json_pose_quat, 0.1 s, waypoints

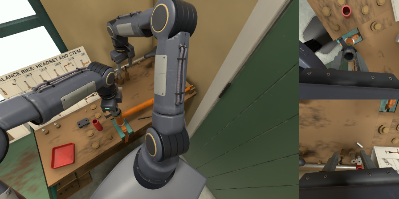R 471 -422 961, 0 0 -100, 16 99 0, 58. L 331 -207 956, 0 0 -100, 63 -78 0, 33. Base. Camera 16 -57 1513, 34 -43 -84, -78 -62 0
{"right": {"position": [0.471, -0.422, 0.961], "rotation": [0.001, 0.079, 0.997, 0.000], "gripper": 0.058}, "left": {"position": [0.331, -0.207, 0.956], "rotation": [0.001, -0.942, -0.335, -0.001], "gripper": 0.033}, "base": [0.000, 0.000, 0.000]}

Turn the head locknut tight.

{"right": {"rotation": [0.001, 0.080, 0.997, 0.000]}, "left": {"position": [0.332, -0.208, 0.957], "rotation": [0.002, -0.973, -0.231, -0.001], "gripper": 0.023}}
